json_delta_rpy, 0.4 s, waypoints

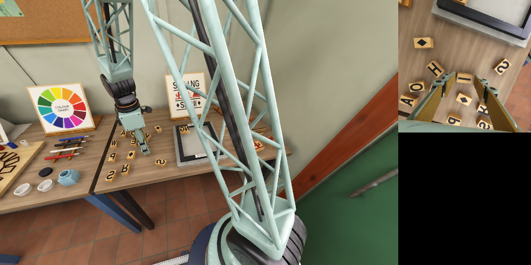R 608 188 46, 0 0 -100, -100 9 0, 62. Base. Head -29 43. Camera 52 169 584, 64 -36 -68, -49 -87 0

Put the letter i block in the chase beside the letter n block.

{"arm": {"position": {"x": -0.5, "y": -0.2, "z": -4.5}, "rotation": {"roll": 0.0, "pitch": -0.1, "yaw": 0.0}}, "base": {"forward": 0.0, "left": 0.1, "turn_left": 0.0}, "head": {"pan": 0.1, "tilt": 0.1}}
